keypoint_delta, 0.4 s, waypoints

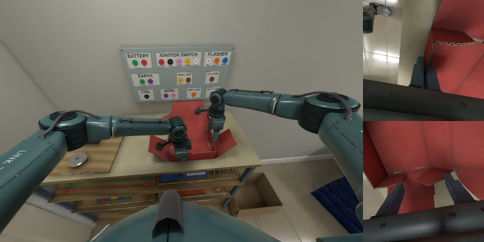R 158 477 440, 1 100 -7, -9 7 99, 75. L 8 519 327, 12 99 3, -8 -2 100, 3. Base. Camera 553, 0 66 75, 100 0 0

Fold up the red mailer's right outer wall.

R500502468500501504500499496 L501502502499501492498501501 B500500500
